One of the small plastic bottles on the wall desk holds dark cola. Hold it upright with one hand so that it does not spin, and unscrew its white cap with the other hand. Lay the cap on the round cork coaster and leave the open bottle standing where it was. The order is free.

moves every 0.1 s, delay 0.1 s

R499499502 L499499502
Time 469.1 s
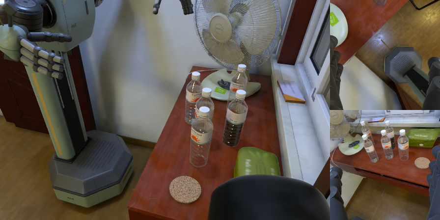C535 R428559401592535519515514402126t500425645i523574647m500574647r477574647e298531437 L505559507504594468410490457126t500576645i523426647m500426647r477426647e459490598

R505500500503500498500t500503500i500496500m500496500r500496500
R513501498509499496500t500507500i500493500m500493500r500493500
R525504496517498492500t500510500i500491500m500491500r500491500
R538507494525498489500t500510500i500490500m500490500r500490500 L500500500
R550509493530496488500t500509500i500490500m500490500r500490500
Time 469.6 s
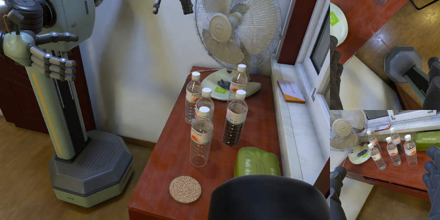C535 R439561399594519528519536409111t500434646i523563647m500563647r477563647e305541424 L505559507504595468410490457126t500576645i523426647m500426647r477426647e459490598

R556509494531494489500t500507499i500489499m500489499r500489499
R560510498529492492500t500506499i500496499m500496499r500496499
R561510502525490494500t500506500i500496500m500496500r500496500
R560510505519489497500t500501500i500497500m500497500r500497500
R558510507512488499500t500511502i500490501m500490501r500490501
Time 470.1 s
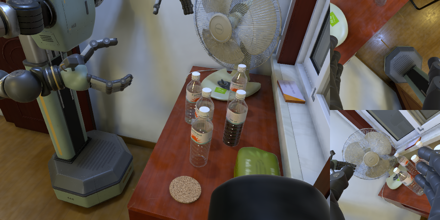C535 R471567398589490545538571441093t500443645i523553647m500553647r477553647e336557398 L505559507504595468410490457126t500576645i523426647m500426647r477426647e459490598

R559511509505486501500t500499500i500499500m500499500r500499500
R559512512499486503500t500502499
R558512513492488504500t500500499e570504490
R558513515486489505500e571496498
R556512516480490506500
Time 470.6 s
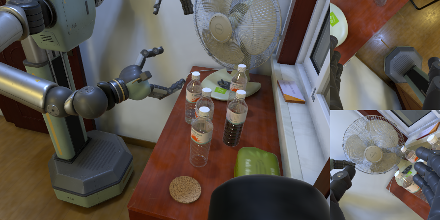C535 R504575404575499566548571448088t500446645i523552647m500552647r477552647e376560392 L505559507504595468410490457126t500576645i523426647m500426647r477426647e459490598

R557514517475492506500
R555514516472495506500
R555515517468496506500
R553516516466497505500
R550516515466498503500
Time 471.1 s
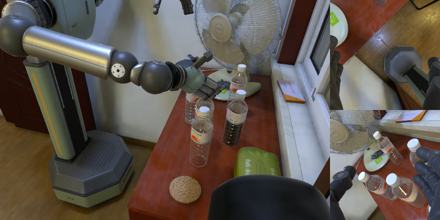C535 R534585413565541564550541424088t500446645i523552647m500552647r477552647e411544403 L505559507504595468410490457126t500576645i523426647m500426647r477426647e459490599

R546515514468499502500
R539513512472500501500
R530510510478501500500
R520508508484501500500
R511505505490501500500
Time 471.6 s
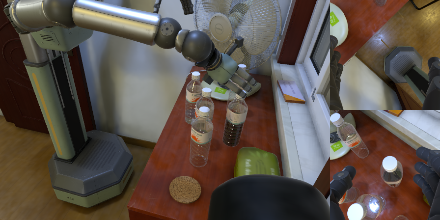C535 R554592419563567540551503414088t500446645i523552647m500552647r477552647e432535421 L505559507504595468410490458126t500576645i523426647m500426647r477426647e459489598

R503502502
R499500501499500500500
R498500501
Rt500502500i500499500m500499500r500499500
R500504502t500505500i500496500m500496500r500496500
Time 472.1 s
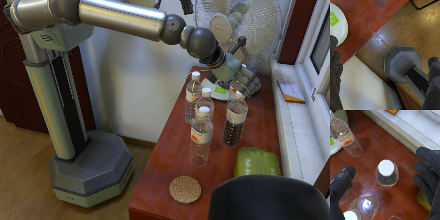C535 R556593419563568537551500414088t500446645i523552647m500552647r477552647e433535423 L505559507504595468410490457126t500576645i523426647m500426647r477426647e459490599

R502511503499500501500t500506500i500498500m500498500r500498500
R504522504498500503500t500517499i500492500m500492500r500492500
R506531505497500504500t500501500i500497500m500497500r500497500
R506537505497500505500t500503500i500496500m500496500r500496500
R505537504498500504500t500514499i500490500m500490500r500490500
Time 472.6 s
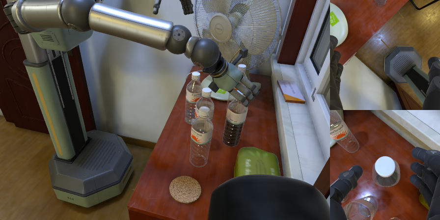C535 R558607421559573535551500414073t500455645i523546647m500546647r477546647e440544428 L505559507504595468410490457126t500576645i523426647m500426647r477426647e459490598

R502532503498500503500t500496500i500501500m500501500r500501500
R499525502498501502500
R498518501499501502500
R498513501499500502500
R498507502
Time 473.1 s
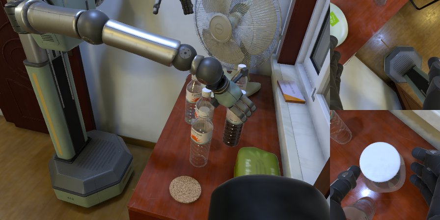C535 R559621421555577533551500414077t500452645i523546647m500546647r477546647e445554434 L505559507504595468410490458126t500576645i523426647m500426647r477426647e459489599

R498502502
hold
hold
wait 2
R498498502t500502500i500498500m500498500r500498500
Rt500505500i500495500m500495500r500495500
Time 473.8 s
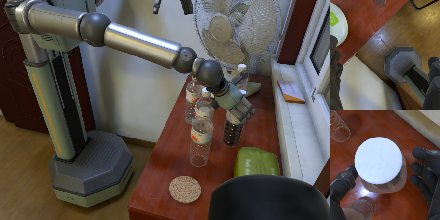C535 R559622421555577533551500414077t500452645i523546647m500546647r477546647e445555434 L505559507504595468410490457126t500576645i523426647m500426647r477426647e459490599

Ri500495500m500495500r500495500
Ri500495500m500495500r500495500
Ri500495500m500495500r500495500
Rt500504500i500495500m500495500r500495500
Rt500504500i500495500m500495500r500495500
Rt500504500i500495500m500495500r500495500
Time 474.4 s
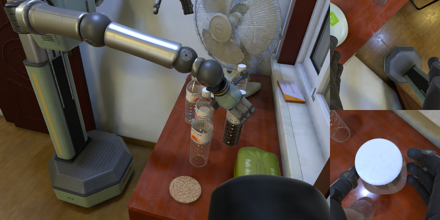C535 R559622421555577533551500414063t500457645i523538647m500538647r477538647e445555434 L505559507504595468410490458126t500576645i523426647m500426647r477426647e459490599

Rt500505500i500495500m500495500r500495500
Rt500500499i500495500m500499500r500495500
Ri500495500r500495500
Rt500499500i500495500r500495500
Ri500495500r500500499
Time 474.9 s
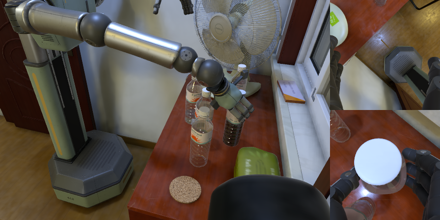C535 R560622421555577533551500414060t500458645i523531647m500536647r477532647e445555434 L505559507504595468410489457126t500576645i523426647m500426647r477426647e459490599

Ri500495500r500501500
Ri500495500
Rt500505500i500498500m500498500r500497500
Rt500513498i500496498m500494499r500493499
Rt500519497i500492498m500491499r500490499
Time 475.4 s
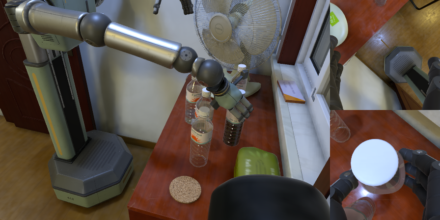C535 R559622421555577533551500414059t500458645i523528647m500535647r477532647e445555434 L505559507504595468410490458126t500576645i523426647m500426647r477426647e459489599

Ri500491498
Rt500518497i500489498m500490499r500489498
R497497501t500518497i500489498m500489499r500488498
R497491501
R497483502500500499500r500490498
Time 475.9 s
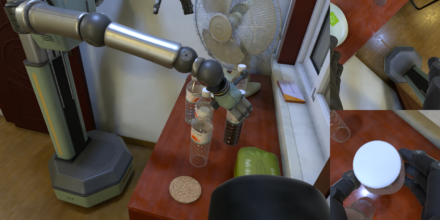C535 R559622421555577533551500414053t500462645i523526646m500532647r477529647e445554434 L505559507504595468410489458126t500576645i523426647m500426647r477426647e459490599

R497476506
R496473512
R496473521
R497474530500501500500
R495477539
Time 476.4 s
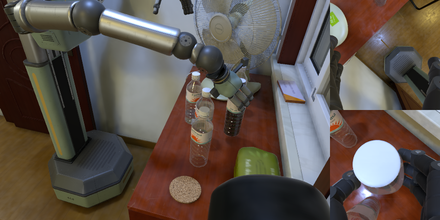C535 R559610427556576533551500414052t500462645i523526647m500531647r477528647e441540431 L505559507504595468410490458126t500576645i523426647m500426647r477426647e459489599

R492479545
R488484547500501500500
R485487549
R483492547
R481495548500500500500
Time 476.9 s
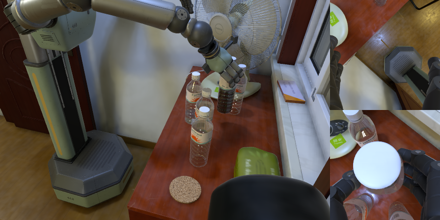C535 R554602452556576532549500413052t500462645i523526647m500531647r477528647e435525431 L505559507504595468410489458126t500576645i523426647m500426647r477426647e459489599

R479499547500501500500
R475502546e496492501
R473505543500501500500e496498497
R470509539500501500500
R466514532500501500500
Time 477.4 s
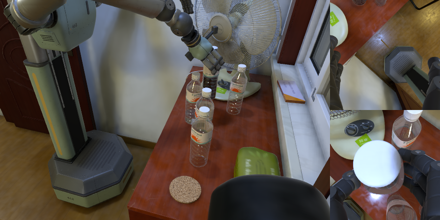C535 R541603476557576530547500412052t500462645i523525647m500531647r477528647e432520430 L505559507504595468410489458126t500576645i523426647m500426647r477426647e459490598

R464517524
R465518514501501500500
R470516504e493515483
R474514499500501501500e493516483
R479512497e494509489
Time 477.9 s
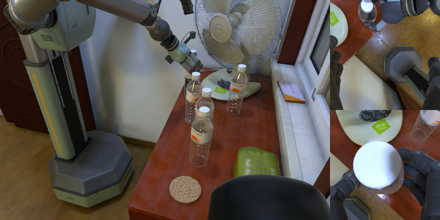C535 R524613484557576529545500411052t500462645i523525647m500531647r477528647e427523422 L505559507504594468410489458126t500576645i523426647m500426647r477426647e459490598

R485508498500500500500
R489505499
hold
hold
hold
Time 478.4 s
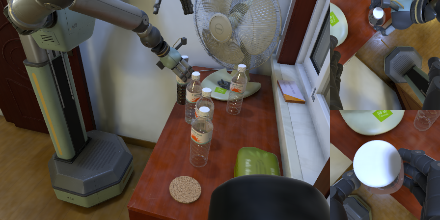C535 R518617483557577529545500411052t500462645i523525647m500531647r477528647e425524420 L505559507504595468410489457126t500576645i523426647m500426647r477426647e459490598

hold
hold
R498497501
hold
hold
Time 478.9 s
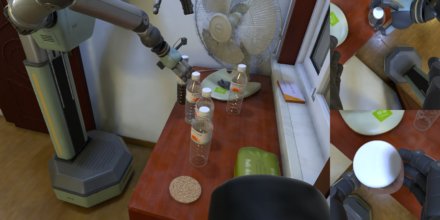C535 R518617483557577529545500411052t500462645i523525647m500531647r477528647e425524420 L505559507504595468410489457126t500576645i523426647m500426647r477426647e459490598

hold
R499500500
R499502500
R498503501
R498502501
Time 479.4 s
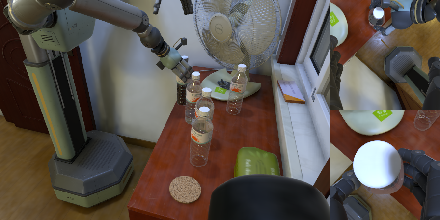C535 R518618483557577529545500411052t500462645i523525647m500531647r477528647e426525420 L505559507504595468410489457126t500576645i523426647m500426647r477426647e459490598

R499502501
R499503500
R499503500
R499502501
R499502501
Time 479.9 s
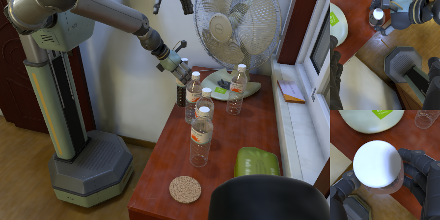C535 R518620483557577529545500411052t500462645i523525647m500531647r477528647e426526420 L505559507504595468410489457126t500576645i523426647m500426647r477426647e459490598

R498503501
R498503501
R499503501
R499498500
hold
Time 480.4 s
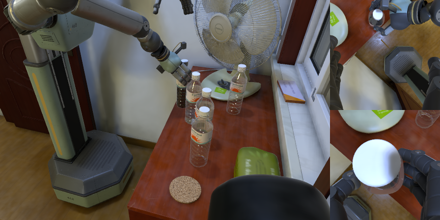C535 R518622484558576529545500411052t500462645i523525647m500531647r477528647e427527420 L505559507504595468410490458126t500576645i523426647m500426647r477426647e459490598

hold
hold
hold
hold
Rt500510499i500494499m500495499r500494499 L500502500500493500500t500497500i500503500m500503500r500503500
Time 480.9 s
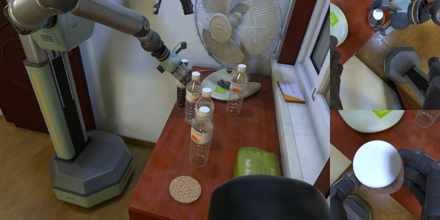C535 R518621483557577529545500411052t500462645i523525647m500531647r477528647e427527420 L505559507504595468410489458126t500576645i523426647m500426647r477426647e459490598

R499498501500501499500t500502500i500499500m500499500r500499500 L501507499501485499500t500494500i500506500m500506500r500506500
Rt500499500i500501500m500501500r500501500 L502512499501476499500t500491500i500509500m500509500r500509500
L503516499500468498500t500490500i500510500m500510500r500510500
Rt500500499i500501500m500501500r500501500 L504520499498462497500t500490500i500510500m500510500r500510500
L504522500496459497500t500492500i500510500m500510500r500510500
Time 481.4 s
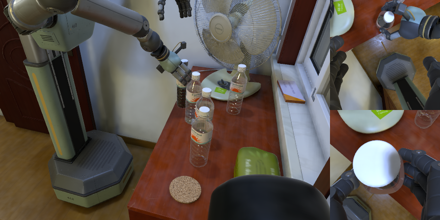C535 R518621483558576528544500410056t500459645i523527647m500533647r477530647e427527420 L507565506519594473435491425110t500565645i523438647m500438647r477438647e461491596

Rt500497500i500504500m500504500r500504500 L502522501492458496500t500494500i500504500m500504500r500504500
Rt500493500i500512499m500509499r500511499 L501521501490459496500t500494500i500504500m500504500r500504500e506506490
Rt500489500i500521498m500512499r500516499 L500521503487460496500t500497500i500500499m500500499r500500499e506506489
R498498500t500489500i500518499m500512499r500514499 L499521503485461496500t500496501i500506500m500506500r500506500e508507490
R497494499t500489500i500514500m500511500r500512500 L499519502483464496500t500503499i500501500m500501500r500501500e509509491
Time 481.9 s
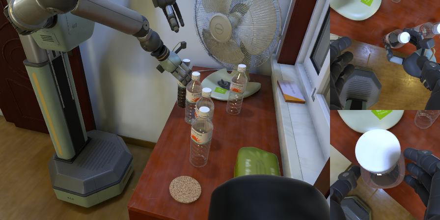C535 R518621483558576528544500410074t500451645i523542646m500543646r477543646e426527420 L509577507543588481505477403094t500557646i523445646m500445646r477445646e465495591

R496488499t500493500 L499519502481466497500t500499499i500502500m500502500r500502500e509510491
R494480499t500497500 L497519503478467498500t500498499i500501500m500501500r500501500e509510492
R492472498t500501500i500501500 L496517502476469498500t500484500i500509500m500509500r500509500
R488463496 L495517501474469499500t500499500i500501500m500501500r500501500
R486457494t500502500 L494518500473471500500t500501500
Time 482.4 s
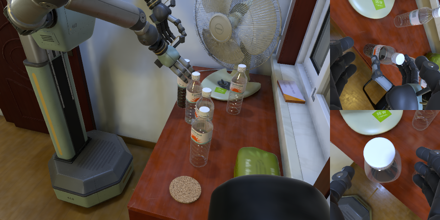C535 R515611482558576529544500410089t500445645i523552647m500552647r477551647e419520417 L509588508560578481555443439081t500550645i523451647m500451647r477451647e469500587

R485460493 L493517499472473501500
R486466494499500501500 L493516499470474503500i500498500m500498500r500498500
R489473496e485486499 L492516498467475505500e510515495
R492482498e489490500 L492515497466476506500e510515494
R496490499 L491515496465477508500e512518496
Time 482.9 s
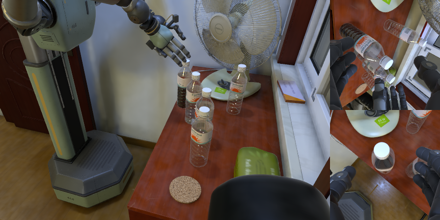C535 R508592478558576528544500410088t500446645i523552647m500552647r477552647e409512415 L505597506568567472572431510088t500554645i523448647m500448647r477449647e475508583

R498496500 L490515494463479510500e513521498
L489513493464481512500
L489512493466483513500
L490510494470486512500
L492507495476490510500
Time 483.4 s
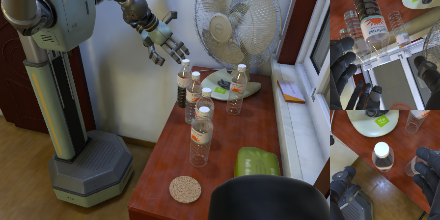C535 R508591478558577528544500410088t500446645i523552647m500552647r477552647e408512415 L500605501570557456566474571088t500554645i523448647m500448647r477448647e482519583

L494505496482493508500e508514508
L495503498487495506500
L497501499494498503500
hold
L499499501
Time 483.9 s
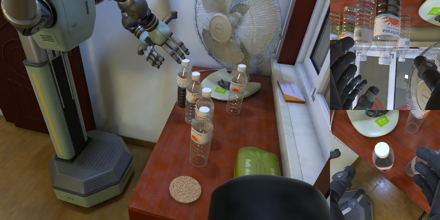C535 R508591478558577528544500410088t500446645i523552647m500552647r477552647e408512415 L498607499568553450559500580088t500554645i523448647m500448647r477448647e484524585

L499499501500500500500
hold
L502503498499500499500
L507507495499500498500
L513513491498499497500
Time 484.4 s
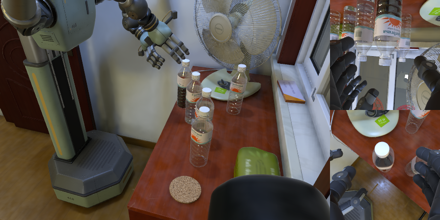C535 R508591478558577528544500410088t500446645i523552647m500552647r477552647e408512415 L500608498569552449559500581088t500554645i523448647m500448647r477448647e485526585

L517518488497498496500
L519521486497499496500e505518495
L520521486497499496500e503514493
L518518488497499496500e502511490
L515516489497499497500e499504487
